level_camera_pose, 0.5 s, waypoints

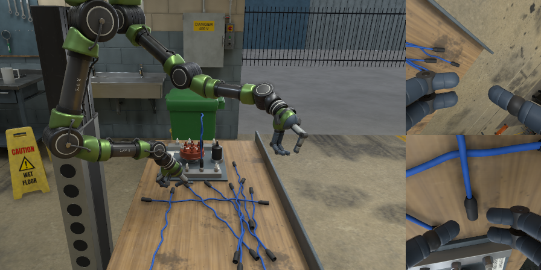R -130 700 1172, -7 92 39, -100 -9 4, 27, tips 0 -23 129, 12 21 130, -12 21 131. L 292 415 899, 14 83 -53, 52 -52 -68, 30, tips 0 24 130, 12 -23 131, -12 -23 131. Base. Camera 750, 0 36 93, 100 -1 0
R467675543493592539400491504027t500500500i500500500m500500500 L573604475514583447552448432030t500500500i500500500m500500500 B500500500

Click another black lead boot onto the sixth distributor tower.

R469685547493594533400491504029t500499500i500501500m500501500 Lt500501500
